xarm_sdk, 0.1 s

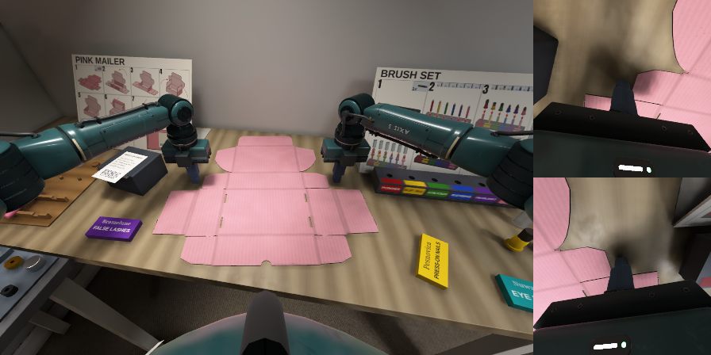R 577 -207 798, 0 0 -100, 1 -100 0, 0. L 577 204 797, -1 0 -100, 0 -100 0, 0. Base. Head 0 42. Camera 113 -1 1218, 74 0 -67, -1 -100 0
right.set_servo_cartesian([577.4, -207.4, 797.9, 179.8, 0.2, 0.5])
right.set_gripper_position(0)
left.set_servo_cartesian([577.1, 204.2, 796.9, -179.8, 0.3, -0.1])
left.set_gripper_position(0)
base.move(0.0, 0.0, 0.0)
head.move(-0.3, 42.0)

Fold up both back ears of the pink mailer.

right.set_servo_cartesian([576.4, -206.4, 785.8, 179.8, 0.1, 0.5])
right.set_gripper_position(1)
left.set_servo_cartesian([577.0, 205.2, 782.9, -179.9, 0.1, -0.1])
